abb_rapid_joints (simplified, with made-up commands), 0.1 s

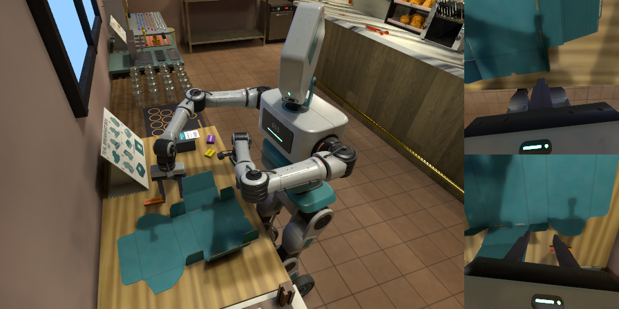R joints 93 21 -101 71 -84 81 -25, 555 -118 126, 1 1 -100, 97 -26 1, 61. L joints 88 -2 -99 111 -95 82 -69, 259 -71 96, 0 1 -100, -5 -100 -1, 0. Torso joints 367. Base. Camera 681 703 1008, -34 -69 -64, -90 44 0
T_ROB_R: MoveAbsJ [93.5,20.9,-101.1,71.4,-83.9,81.2,-25.1], v10, fine, tool0;
T_ROB_R: g_MoveTo 61.2;
T_ROB_L: MoveAbsJ [88.2,-2.4,-99.3,110.6,-95.0,82.3,-69.2], v10, fine, tool0;
T_ROB_L: g_MoveTo 0.0;
Set_torso [366.9];
Set_base [0.0,0.0,0.0];

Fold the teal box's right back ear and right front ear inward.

T_ROB_R: MoveAbsJ [90.3,16.6,-102.1,66.2,-84.9,79.2,-18.1], v300, fine, tool0;
T_ROB_R: g_MoveTo 63.2;
T_ROB_L: MoveAbsJ [85.5,-5.5,-102.3,107.4,-98.2,80.2,-68.6], v200, fine, tool0;
